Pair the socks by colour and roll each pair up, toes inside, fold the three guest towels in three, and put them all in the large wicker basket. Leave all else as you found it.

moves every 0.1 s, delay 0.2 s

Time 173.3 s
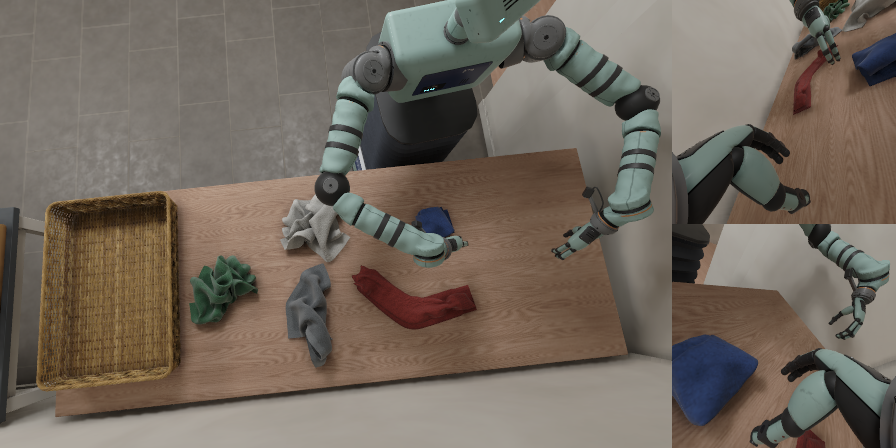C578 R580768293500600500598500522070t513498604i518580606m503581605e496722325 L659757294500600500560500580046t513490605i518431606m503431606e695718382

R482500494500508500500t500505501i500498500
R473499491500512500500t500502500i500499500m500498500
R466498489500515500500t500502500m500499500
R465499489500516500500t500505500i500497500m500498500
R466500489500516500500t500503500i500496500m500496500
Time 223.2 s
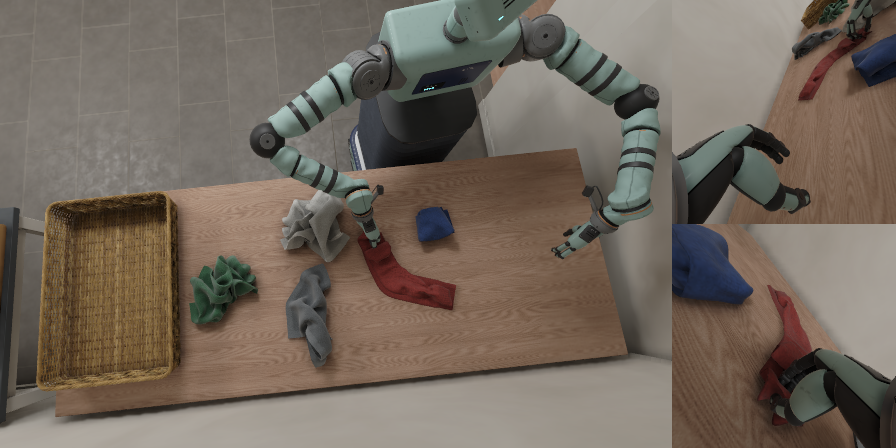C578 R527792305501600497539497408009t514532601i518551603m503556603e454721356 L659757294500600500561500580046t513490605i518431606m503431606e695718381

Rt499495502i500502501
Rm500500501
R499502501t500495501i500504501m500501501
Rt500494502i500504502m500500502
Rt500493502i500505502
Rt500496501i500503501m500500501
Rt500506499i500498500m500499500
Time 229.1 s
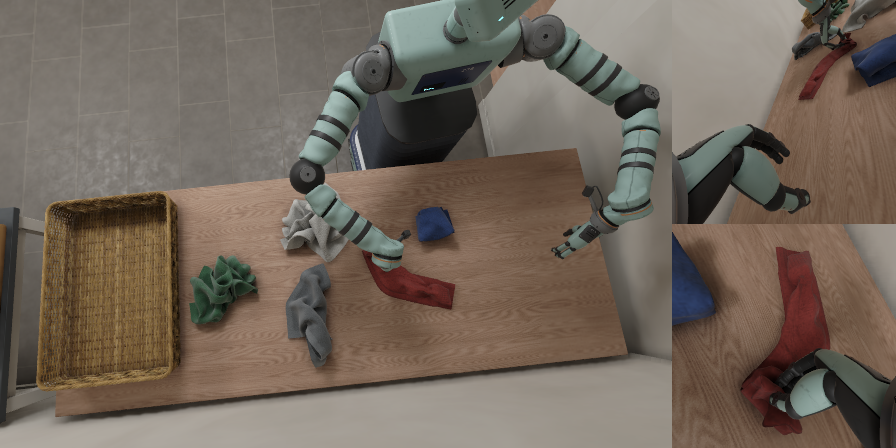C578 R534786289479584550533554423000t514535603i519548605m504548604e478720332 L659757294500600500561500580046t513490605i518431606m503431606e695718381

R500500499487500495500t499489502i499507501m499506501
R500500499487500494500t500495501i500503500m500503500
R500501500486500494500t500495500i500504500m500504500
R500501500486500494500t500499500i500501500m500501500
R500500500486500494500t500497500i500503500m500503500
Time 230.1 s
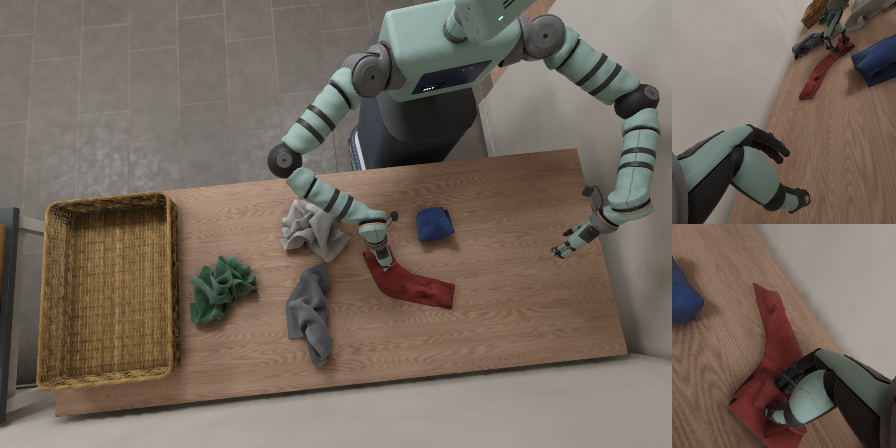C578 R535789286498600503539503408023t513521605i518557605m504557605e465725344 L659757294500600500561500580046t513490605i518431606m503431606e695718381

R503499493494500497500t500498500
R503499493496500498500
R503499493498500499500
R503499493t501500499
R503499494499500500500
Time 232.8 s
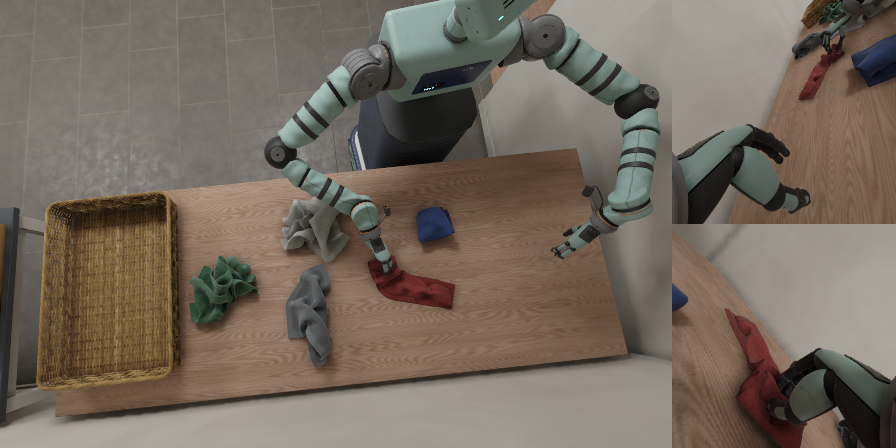C578 R537788281516591461535457417012t513528604i518552605m503553605e460739355 L659757294500600500561500580046t513490605i518431606m503431606e695718381

R500499501504500501500t501512496i500491497m500496498
R500499501507500503500t502518493i499488495m500494497
R500498500510500504500
R501498499513500505500
R501498498515500506500t502515494
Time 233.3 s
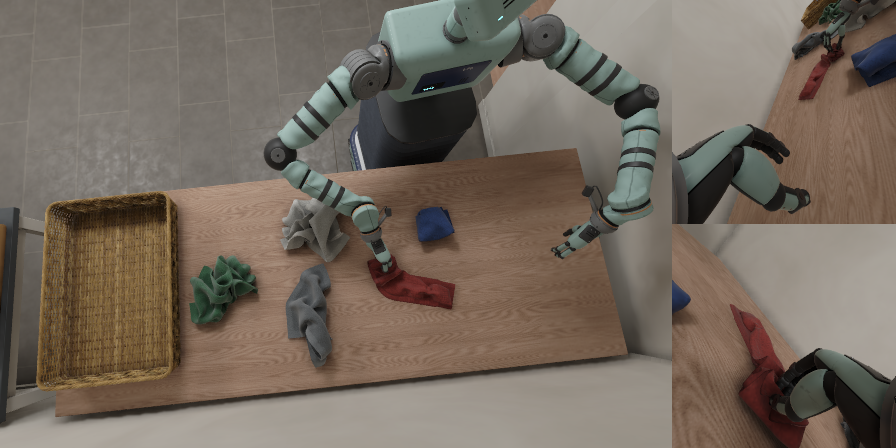C578 R537789281512595471537469413001t513534603i517547604m503548604e461734351 L659757294500600500561500580046t513490605i518431606m503431606e695718381

R501498498516500507500t502514494
R501498499516500507500t502513495
R501497499516500507500t501512495i500491497m501497499
R501497499514500506500t501511496i500492497
R501498500511500504500t501510496
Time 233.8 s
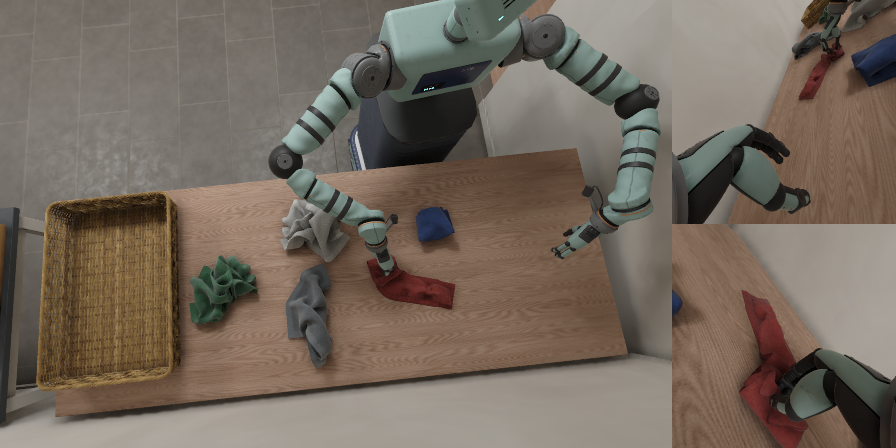C578 R537789281500600500539500408001t513534603i517547604m503548603e467725341 L659757294500600500561500580046t513490605i518431606m503431606e695718381

R500499501508500503500i500493498m500498500
R500498501505500502500t501507498i500495498m500499500
R500498501504500502500t500499500i501500500m500502501
R500498502t500494501i501504500m500504501
R499498503502500501500t500493501i501505501m500504501
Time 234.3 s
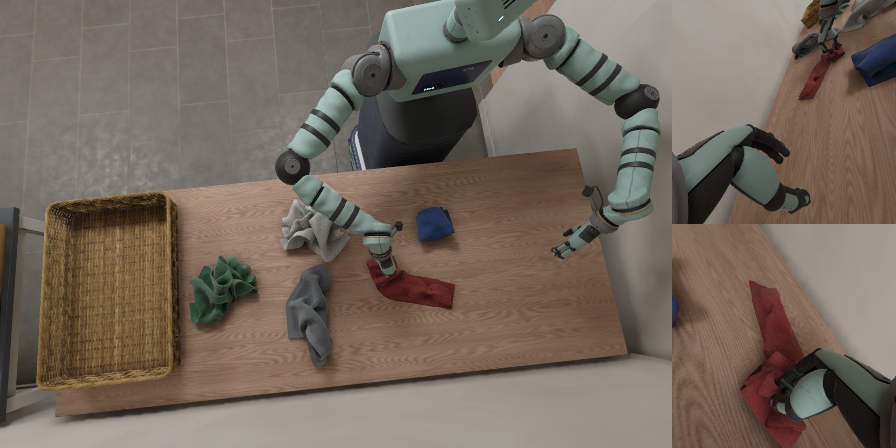C578 R537788281494599515539516409002t513533603i517548605m504548604e472723338 L659757294500600500561500580046t513490605i518431606m503431606e695718381

R499498503502500501500t500490501i500508501m500506501
R499498503502500501500t500495501i500504501m500503501
R499497504502500501500t500493500i500506500m500506500
R498497504502500500500t500498500i500502500m500502500
R498497504502500500500t500494500i500507500m500507500
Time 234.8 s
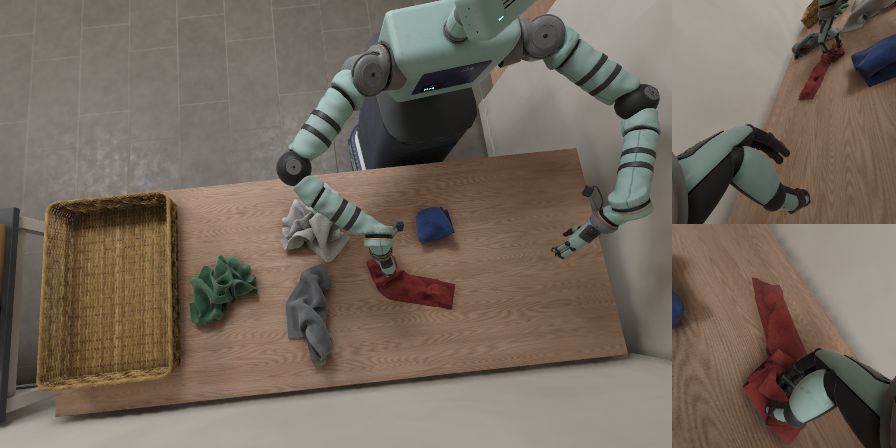C578 R537788282492598519538521410018t513524605i518555606m504554606e472722337 L659757294500600500561500580046t513490605i518431606m503431606e695718381

R499497504t500499500i500502500m500502500
R499498503501500501500t500494500i500506500m500507500
R498498503t500498500i500501500m500501500
R499498504t500493500i500506500m500506500
R499498504501500500500t500498500i500501500m500501500
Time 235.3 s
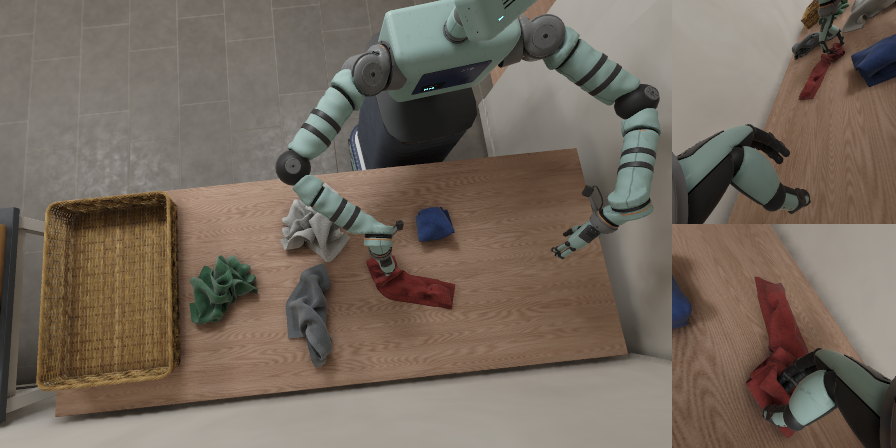C578 R536787284491597521538523410031t513518604i518561605m504561606e471721337 L659757294500600500561500580046t513490605i518431606m503431606e695718381

R499498503t500494500i500506500m500506500
R499498502t500499500i500501500m500501500
R499499502498500499500t500496500i500504500m500504500
R499499503495500498500t500498500i500501500m500501500
R499500503492500497500t500497500i500503500m500503500
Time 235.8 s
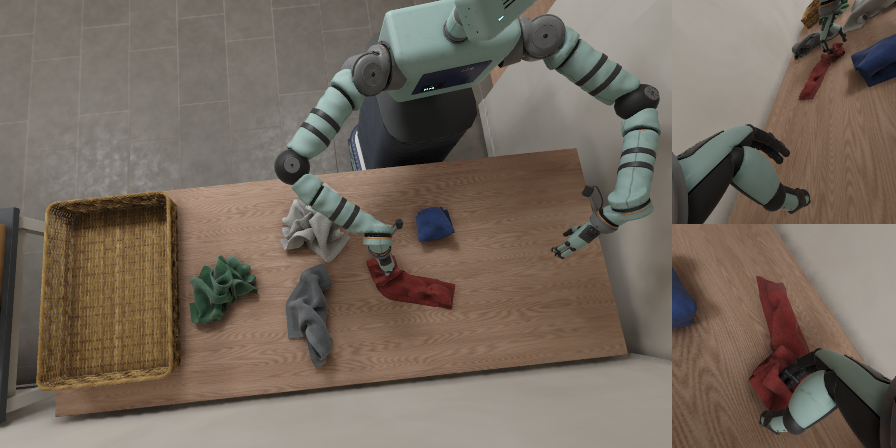C578 R535787285491597521538523410039t513513604i518565606m504565606e470721338 L659757294500600500561500580046t513490605i518431606m503431606e695718381

R499501503490500496500
R499502503488501495500
R499502503486500494500
R499503504484500494500
R499503504484500493500
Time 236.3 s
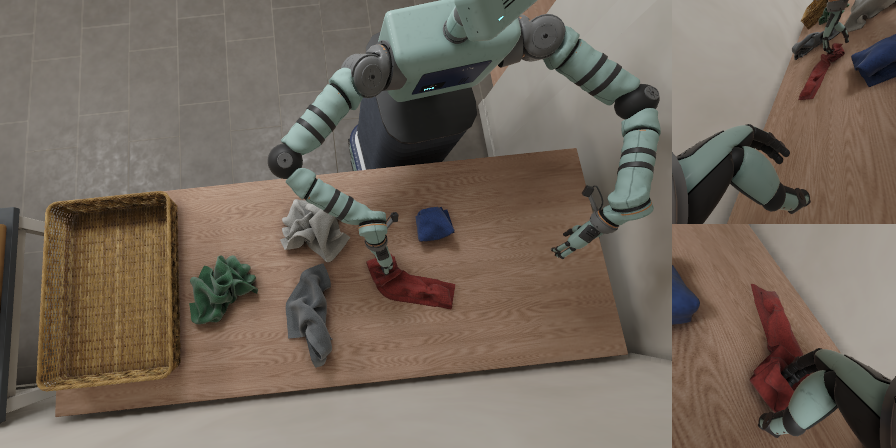C578 R535789285500600501539501408044t512511604i518568606m504568606e465724344 L659757294500600500561500580046t513490605i518431606m503431606e695718381

R499502503486500494500e492512512
R499501503490500496500
R500500502495500498500
hold
hold
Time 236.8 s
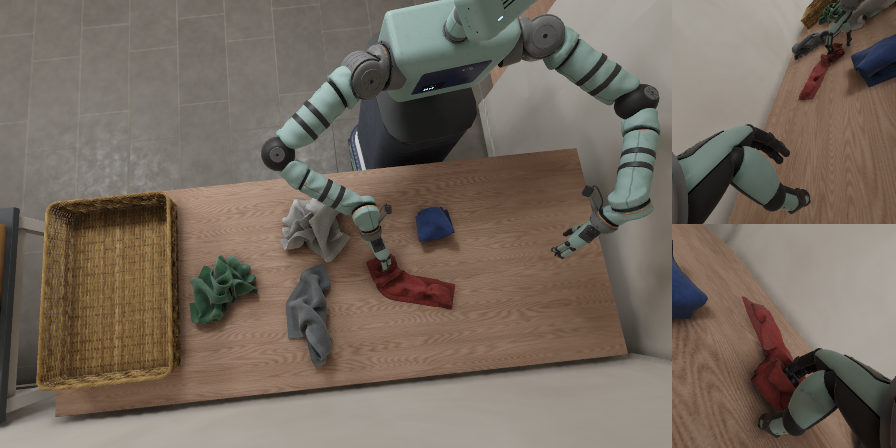C578 R535790286509597479538478410045t512511604i518568606m504568606e460729350 L659757294500600500561500580046t513490605i518431606m503431606e695718381

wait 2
R500499500499500500500i500499500m500499500
R500499500498500499500t500503500i500497500m500497500
R500499499498500499500t500505500i500498500m500498500
R501499499497500499500t501509499i500495499m500497499
R501499499497500499500t501512498i500494499m500497499
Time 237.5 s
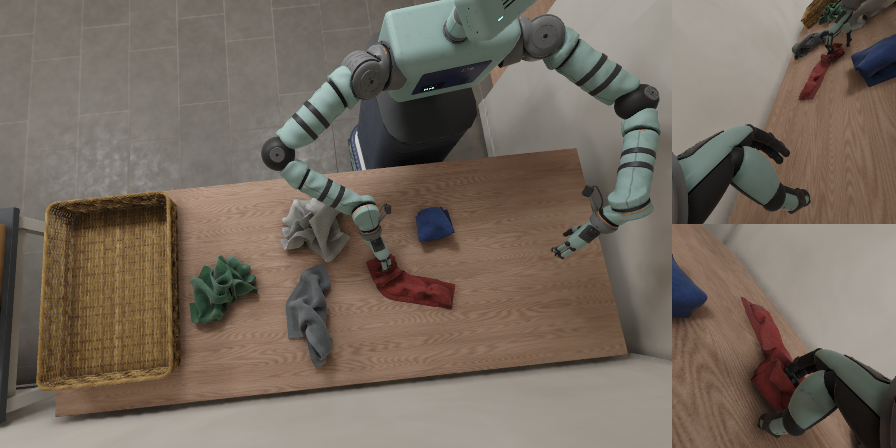C578 R535790285509597478538476411042t512511604i518566606m504567606e460730350 L659757294500600500561500580046t513490605i518431606m503431606e695718381

R500498499497500499500t501507499m500497499
R500498499497500499500t500508499i500494500m500496500
R500499500498500499500t500506499i500495499m500496499
R500499501498500499500t500506499i500495499m500496500
R500499501498500499500t500505499i500496499m500496499
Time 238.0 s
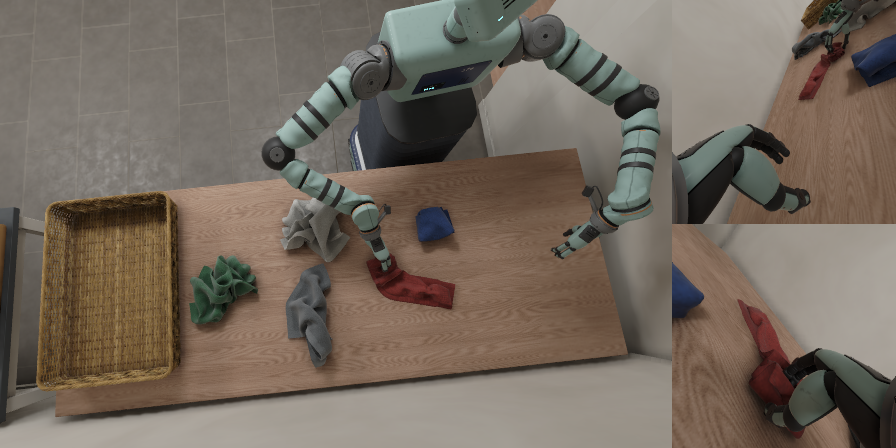C578 R536790284511596473537471412025t513523603i518559605m504562605e460732352 L659757294500600500561500580046t513490605i518431606m503431606e695718381

R500498501498500499500i500497500m500497500
R500498501498500499500t500503500i500497500m500497500
R500499502498500499500t500503500i500497500m500497500
Rt500503500
R500499501498500500500t500503500i500497500m500497500
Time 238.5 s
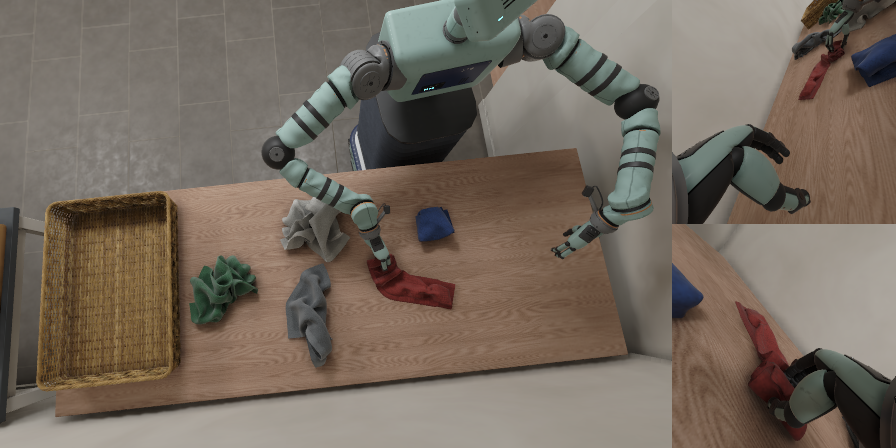C578 R536790284513594470537467413014t513529602i518554604m504557604e459734353 L659757294500600500561500580046t513490605i518431606m503431606e695718381

R500499501498500499500t500503500m500497500
R500499501498500499500t500503499i500497500
R499499502t500503499i500497499m500497500
R499499502499500500500t500503499i500497499
R500499502m500498500
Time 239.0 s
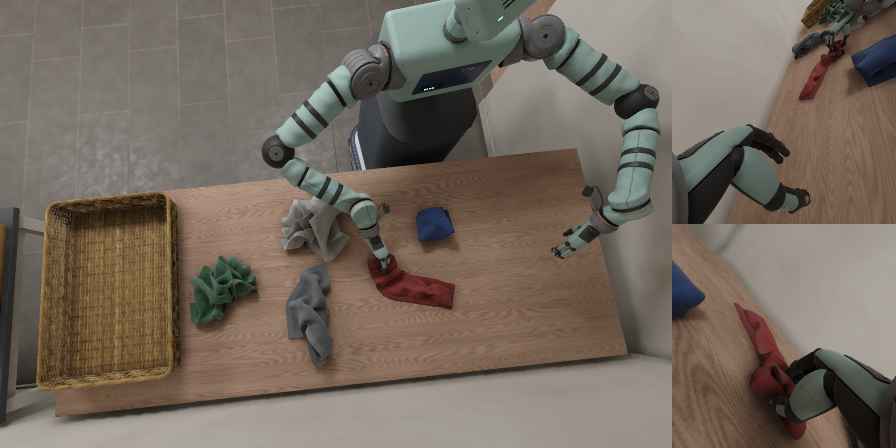C578 R536790284514593467536464414006t513533602i518551604m504553604e459735354 L659757294500600500561500580046t513490605i518431606m503431606e695718381

R500499502499500500500
Rt500503500i500498500m500498500
R500499501
Rt500503499i499497499
Rt501504498i499496499m500498499
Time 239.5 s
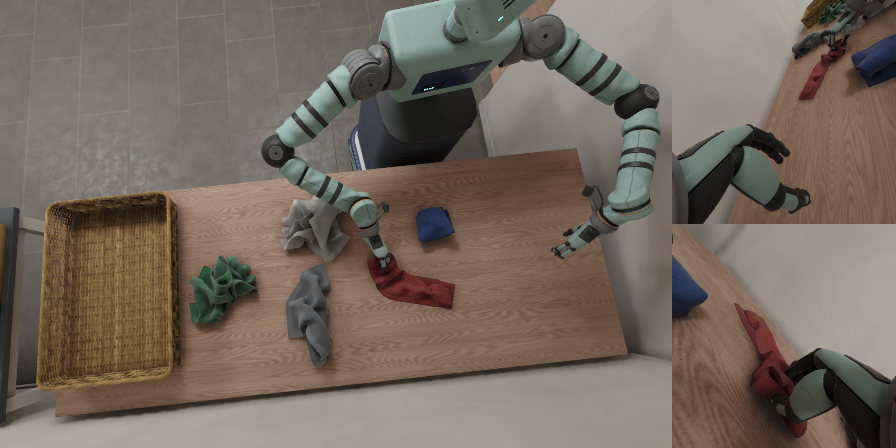C578 R536791285514593465536463415004t513534603i518550604m504551604e459736355 L659757294500600500561500580046t513490605i518431606m503431606e695718381

hold
Rt501504499
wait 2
R499497503502500500500
R498495505504500501500m500498500
R497494507507500503500i500496499
R497493509509500504500
R497492509510500504500t501505499
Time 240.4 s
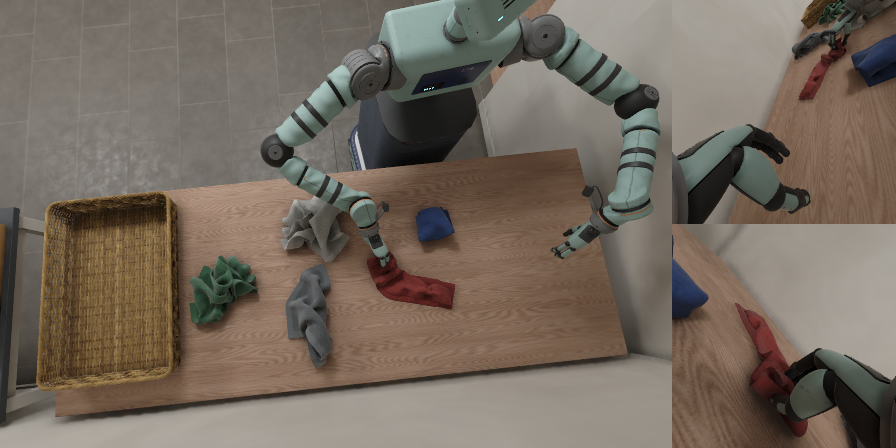C578 R535790286513594470537467413003t513534603i517549604m504550604e458732354 L659757294500600500561500580046t513490605i518431606m503431606e695718381

R497493508511500504500i500496499
R497494507512500505500m500498499
R497494507512500505500t501506498i500495499
R498494507513500505500
R498495506513500506500m500497500
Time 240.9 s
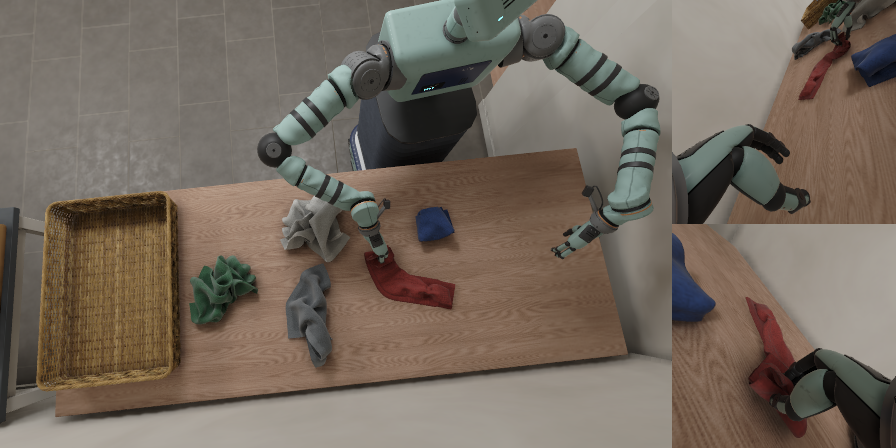C578 R533787291504599490538489408002t513534603i517548604m504549604e459723350 L659757294500600500561500580046t513490605i518431606m503431606e695718381

R498495506513500506500
R498496506514500505500
R498496504514500505500t501507498i500495498m500497499
R499497503514500506500
R500498501513500506500
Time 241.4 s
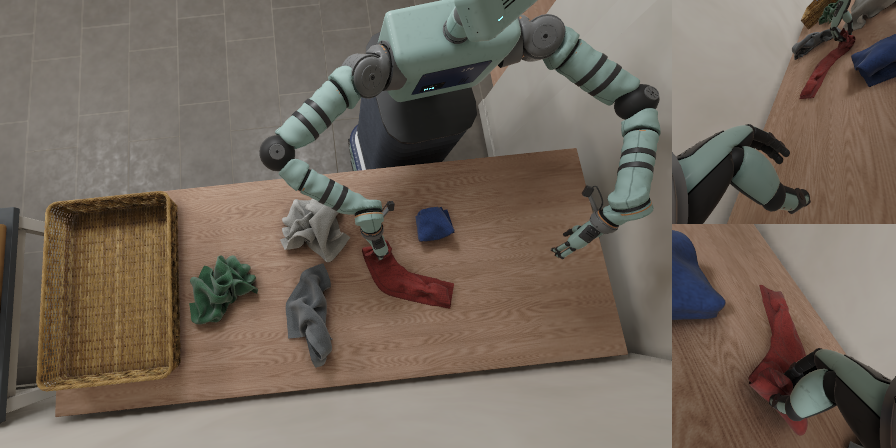C578 R531786294494599515538516409002t513534603i518548605m504548605e463718344 L659757294500600500561500580046t513490605i518431606m503431606e695718381

R501498500513500505500
R501498500513500505500t501508497
R501499499513500505500
R501499499513500505500
R501499499513500506500
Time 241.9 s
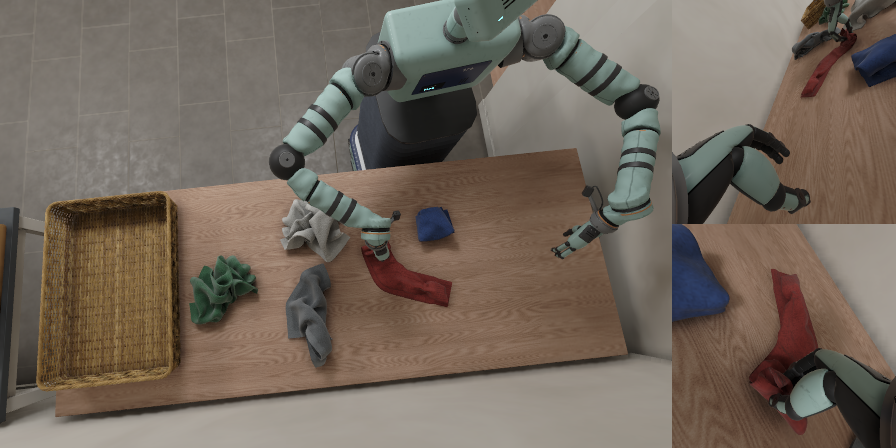C578 R531785295484591539535543417002t513534604i518547604m504548605e471717337 L659757294500600500561500580046t513490605i518431606m503431606e695718381

R501499499512500506500
R501499499512500505500
R501500498513499505500
R501500498513499506500
R501501497512500506500
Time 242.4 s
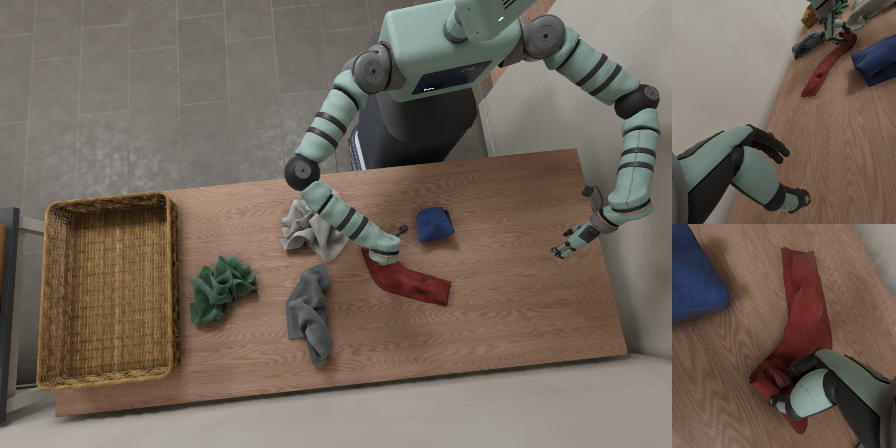C578 R531785294475576560530565430001t513534604i518547604m504548605e481718330 L659757294500600500561500580046t513490605i518431606m503431606e695718381

R502502496512500506500
R502503495512500505500
R502504495512500505500
R502503496510500505500
R502501498506500503500
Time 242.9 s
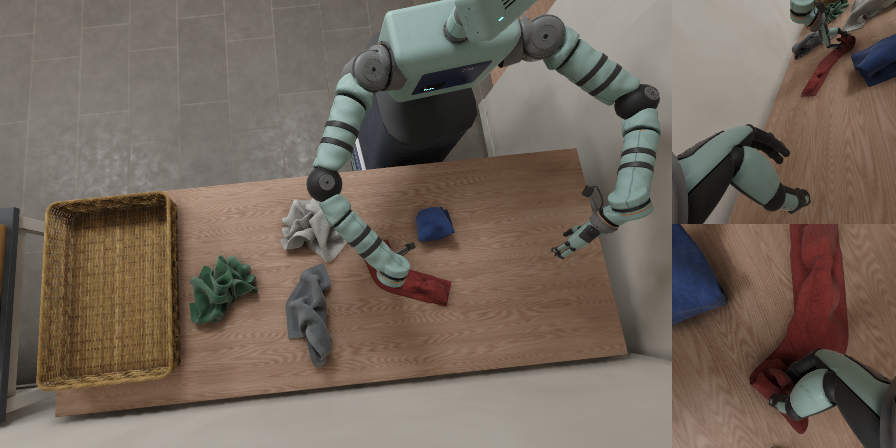C578 R532786292468556577522583449001t513534604i518547604m504548605e497722324 L659757294500600500561500580046t513490605i518431606m503431606e695718381

R501500500503500501500
hold
hold
hold
hold
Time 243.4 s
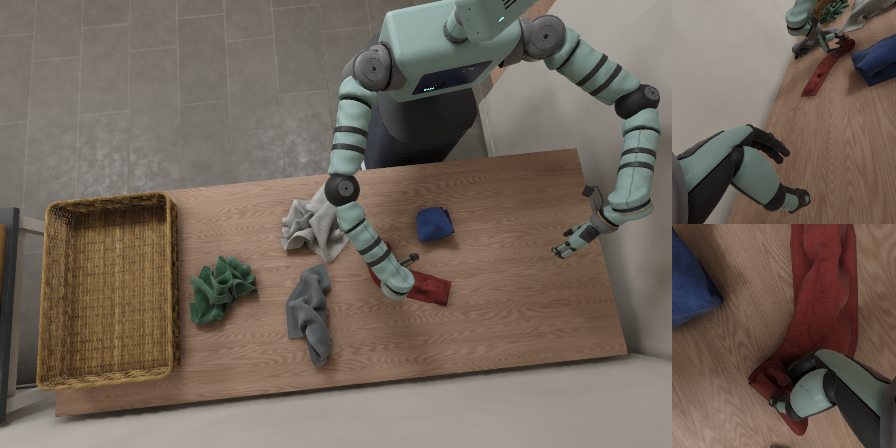C578 R533787291466547581519588457001t513534604i518547604m504547605e503723323 L659757294500600500561500580046t513490605i518431606m503431606e695718381

R500499499
R500499498500499501500
R501499497
R502499496
R502498497499500500500t500505498i499497499
R500498499497500499500t500498500i500501500m500502500
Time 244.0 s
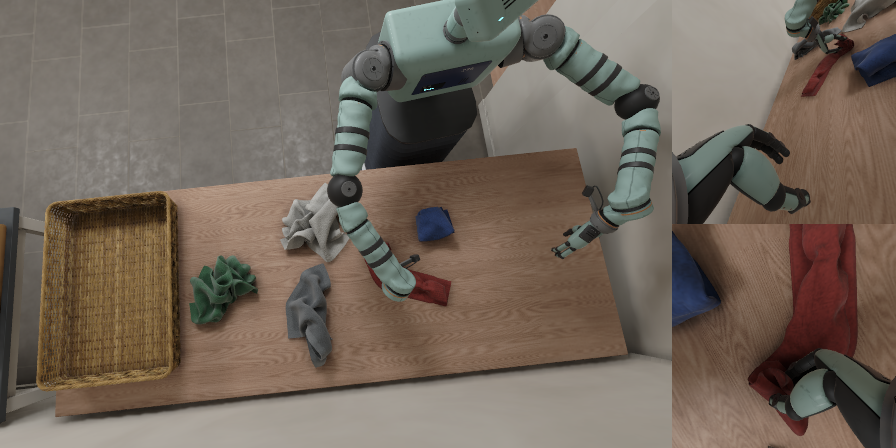C578 R533787289465547581518588457001t513533604i518547604m504547604e506724323 L659757294500600500561500580046t513490605i518431606m503431606e695718381

R499498500495500498500t499493501i500505501m500505501
R500497500494500498500
R500497500494500497500t500491501i500507501m500508501
R500497499493500497500t500496500i500503500m499506500
R501495496492500496500t500496500i500504500m499508500
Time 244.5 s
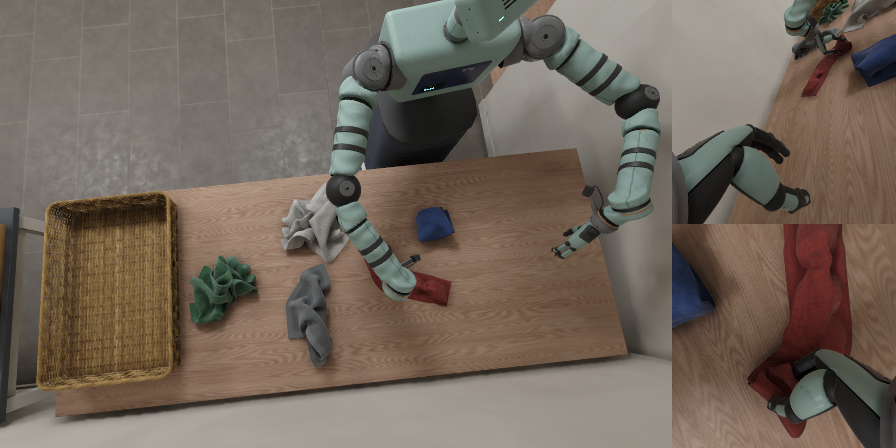C578 R534787288466554577521584450011t512528604i518551605m504551605e502722323 L659757294500600500561500580046t513490605i518431606m503431606e695718381

R503493493491500496500t500499500i500502500
R504492492490501496500t500498500i500503500m500506501
R503491493489500495500t500497500i500503500m500505500e490492502
R501490497488500495500m500501500
R499489501488500495500t500497500i500503500
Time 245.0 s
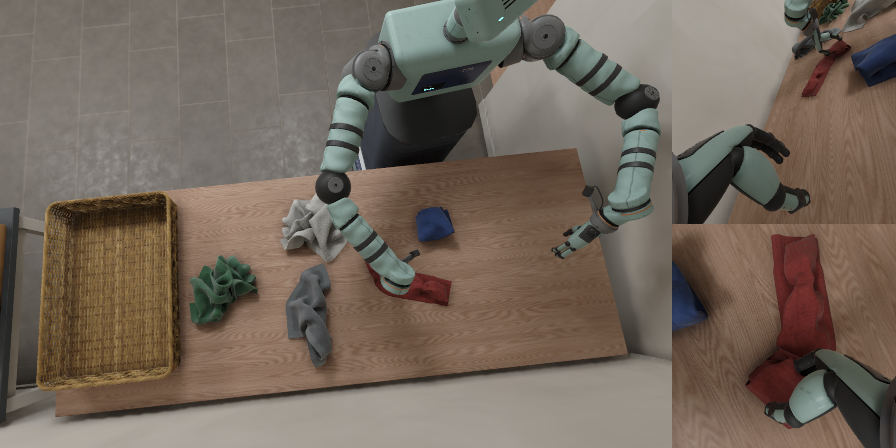C578 R536785284471569567526573437022t513523605i518556605m503560605e495719325 L659757294500600500561500580046t513490605i518431606m503431606e695718381

R498488504488500494500t500497500
R498486505487500494500t500497500i500503500m501501500
R498486505487500495500t500497500i500503500
R497488506487500495500t500497500m500502500
R497490507487500494500t500496500i500503500m500503500
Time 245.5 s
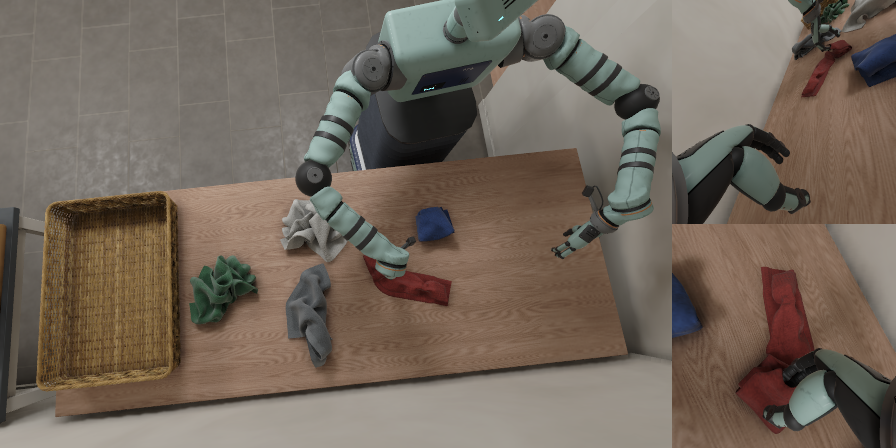C578 R536779284479585548533552421029t512519604i518560605m503561605e481714330 L659757294500600500561500580046t513490605i518431606m503431606e695718381

R497492507487500494500
R497495508488500494500t500496500i500503500m500503500
R497497509488500494500
R496498510487499495500t501496500i500504500m500503500
R496499512488499495500t501498500i500502500
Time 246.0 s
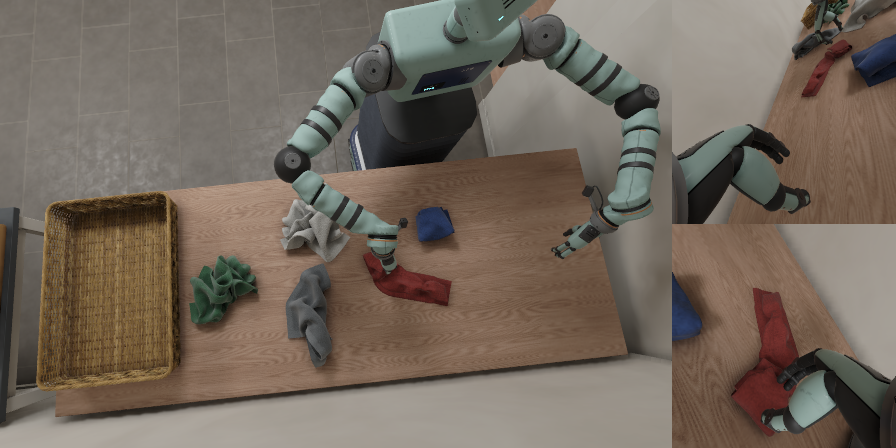C578 R535776287489596525538527411037t512514604i518564605m503564605e469712339 L659757294500600500561500580046t513490605i518431606m503431606e695718381

R496499514488498494500t500496500i500504500m500504500
R495499515488497494500t500498500i500502500m500502500
R494499517488497494500t500496500i500504500m500504500
R495500517488497494500t500498500i500502500m500502500
R496500515490498495500t500497500i500503500m500503500
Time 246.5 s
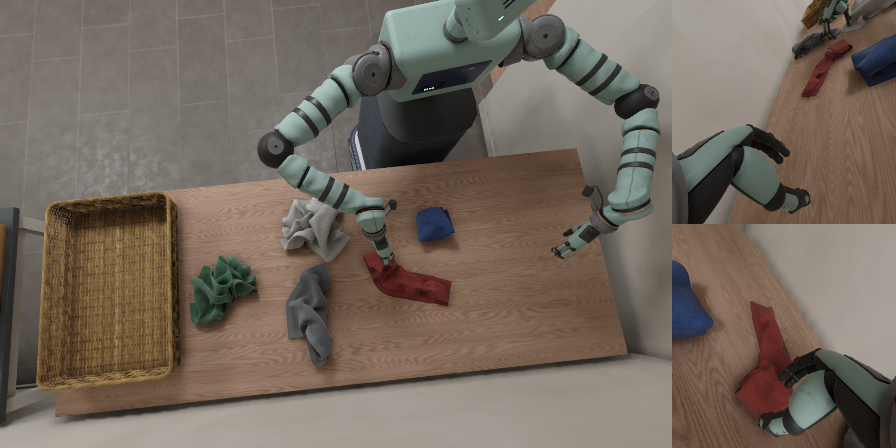C578 R533776292499600501543501409045t513510604i518568605m503568605e458712349 L659757294500600500561500580046t513490605i518431606m503431606e695718381

R497500511493498497500m500502500
R498499506t500498500
hold
R500499501
hold
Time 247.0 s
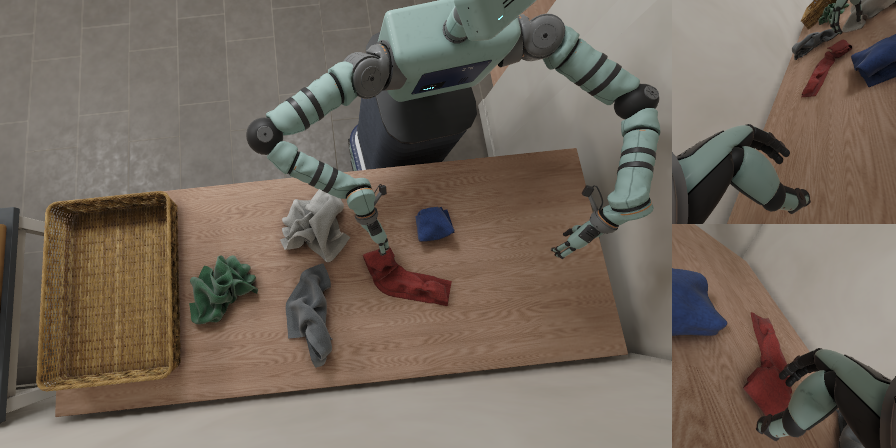C578 R531776298506599488545486412052t513507605i518571605m503572605e454712355 L659757294500600500561500580046t513490605i518431606m503431606e695718381

hold
hold
R501500497500501500500i500501500m500501500
R502503492t500499500
R502505487501502500500
R503507485501503500500t500499500i500501500m500501500
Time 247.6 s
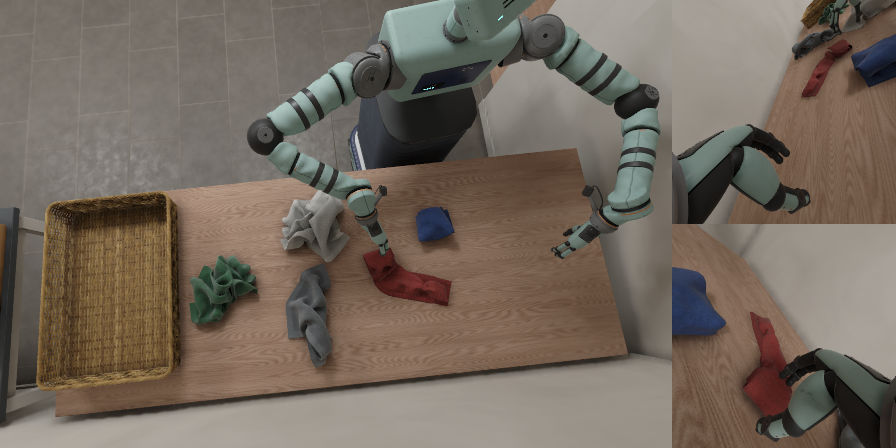C578 R531778296506599488545487411053t513507605i518572605m503572605e455713354 L659757294500600500561500580046t513490605i518431606m503431606e695718381

R503507486501503500500
R502507488501502501500
R502507491
R502507494500501500500
R500508497
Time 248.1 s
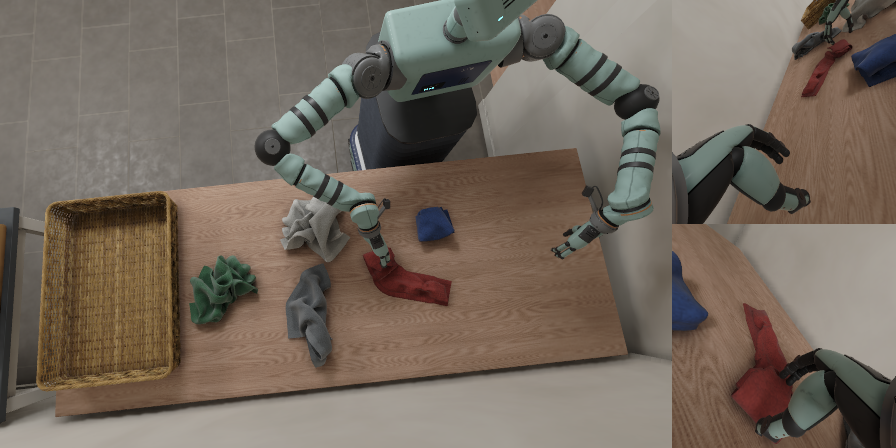C578 R533782288504599490541489410054t512506605i518573605m503573605e459718349 L659757294500600500561500580046t513490605i518431606m503431606e695718381

R500508500
R500507501
R500507501
R500507501
R500507502
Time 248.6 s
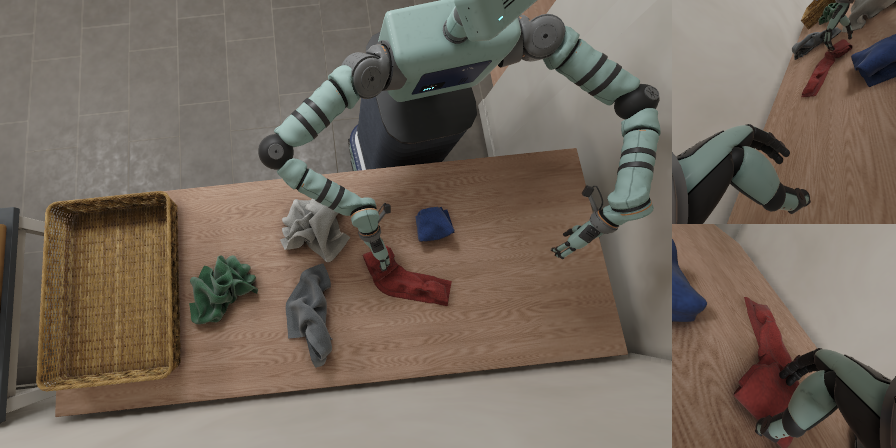C578 R533787287504599490540489409054t512506605i518573605m503573605e460722348 L659757294500600500561500580046t513490605i518431606m503431606e695718381

R500505501
R500503501
R500501501
hold
hold
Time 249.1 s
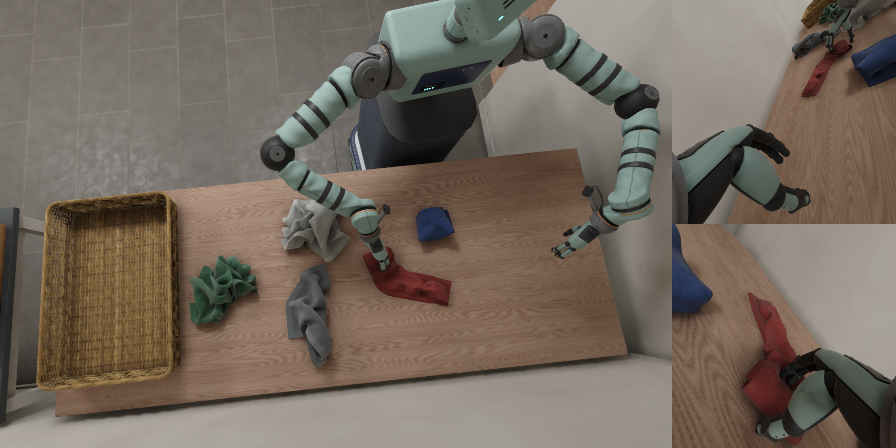C578 R533791287505599490540489409054t512506605i518573605m503573605e461724348 L659757294500600500561500580046t513490605i518431606m503431606e695718381

hold
Rt500501500i500499500
Rm500499500
Rt500502500i500497500m500497500
R499499501t500504500m500499500
Rt500502500m500498500
R500499501499501500500t500502500
Rt500505500i500495500m500497500
R500499502499500499500t500504500m500495500
R499499502499500499500t500503500i500498500m500499500
R499499501498500499500t500507500i500495500m500497500
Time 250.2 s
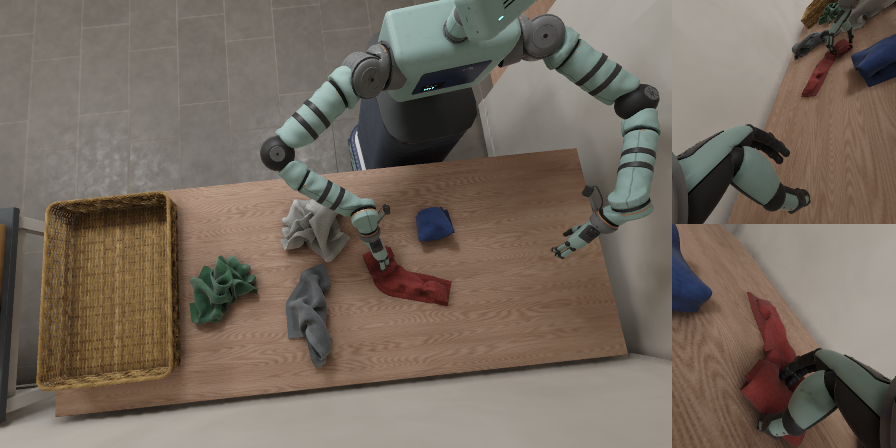C578 R533791287505599489540488409046t513511605i518569605m503570605e460724348 L659757294500600500561500580046t513490605i518431606m503431606e695718381

Rt501511498i499493499m500496499
R500498501498500500500i499492499
R500498502498500500500t501509498i500493499m500495499
R499499502498500499500t500506499i500494499m500495500
R499499502498500499500t500505500
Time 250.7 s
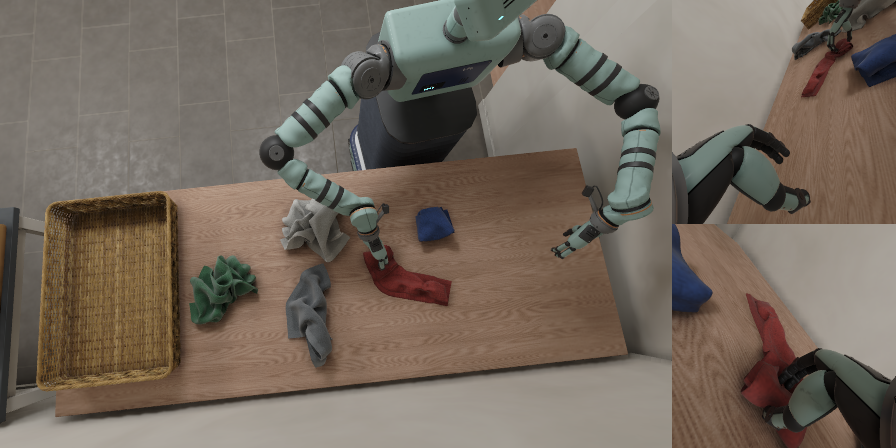C578 R533791287506599486540485410028t514521603i517561605m503564604e460725349 L659757294500600500561500580046t513490605i518431606m503431606e695718381

R500499502498500499500t500504500i500496500m500496500
R500499501497500499500t500504500i500496500m500496500
R499499501497500499500t500504499i500496500
R499498502497500498500t500504499i500496499m500496500
R500499502497500498500t500504499i500496499e498501502
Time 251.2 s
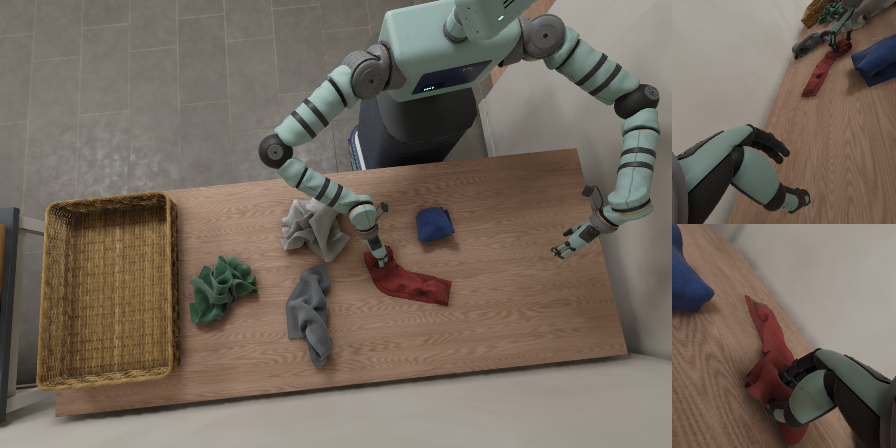C578 R533791288508598482539480410017t514527603i518555604m503558604e459727351 L659757294500600500561500580046t513490605i518431606m503431606e695718381

R500499502496500499500t500504499
R499499502496500499500i500496500m500498500
R499499502496500498500m500498500
R500498502496500498500t500504499
R500498502496500498500i500496499m500497499
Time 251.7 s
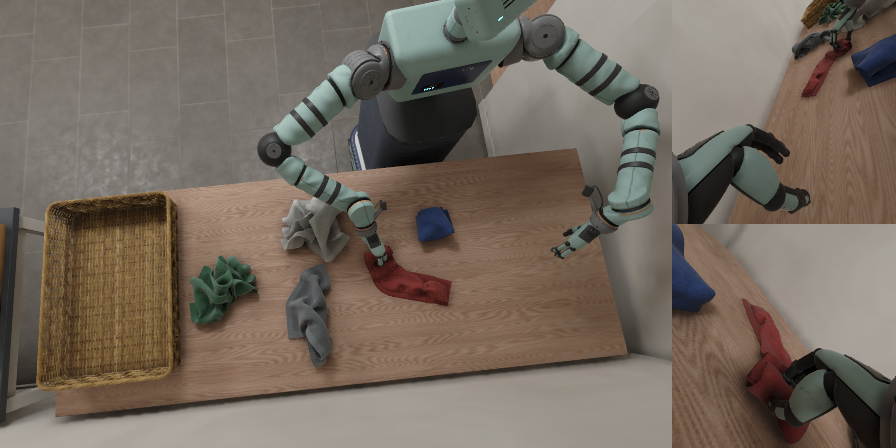C578 R532791288511596475539473412012t513530602i518553604m504555605e457728353 L659757294500600500561500580046t513490605i518431606m503431606e695718381

R499499502496500498500t500505499
R499499502497500499500
R500499501i500496499
Rm500498500
Rt500505499i499495499
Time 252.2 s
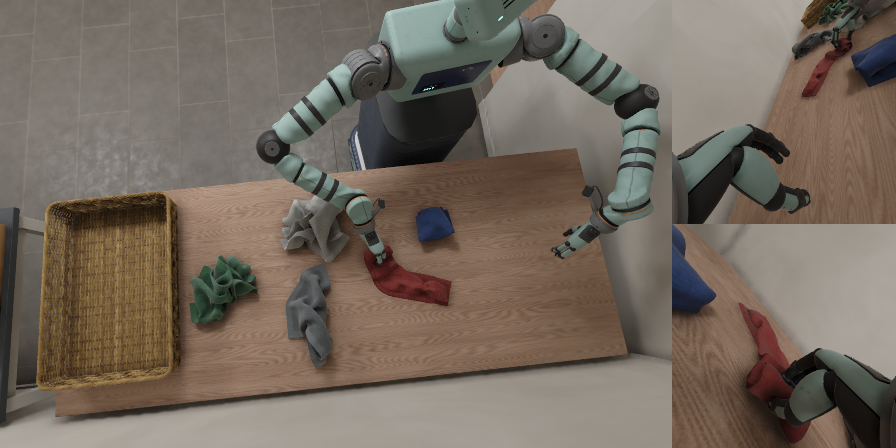C578 R532791288513594469538466414010t513531602i518552605m503554604e456731355 L659757294500600500561500580046t513490605i518431606m503431606e695718381

hold
hold
Rt501506498i500494498m500497499
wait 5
R500497503502499501500
R499494504506499502500
R498492505509498504500
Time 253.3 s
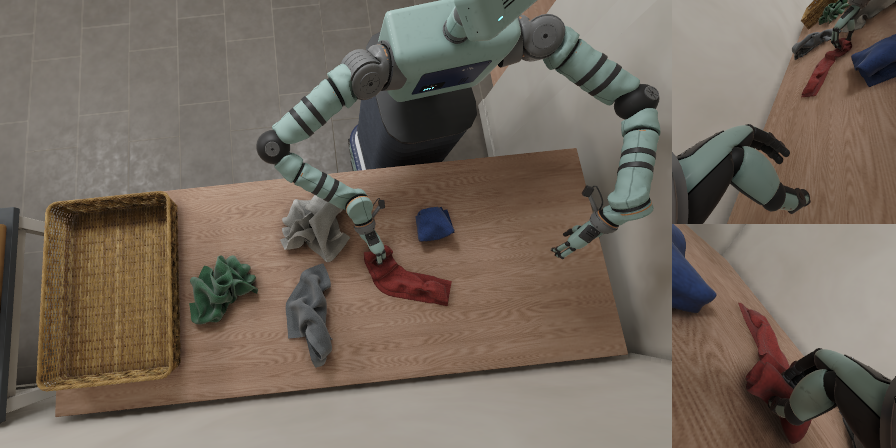C578 R532790289513595470539468414009t513531603i518551605m503552605e456730355 L659757294500600500561500580046t513490605i518431606m503431606e695718381

R498491506512497505500
R498492506513497506500
R498493505513498506500
R498493505513498506500
R498494505513498507500
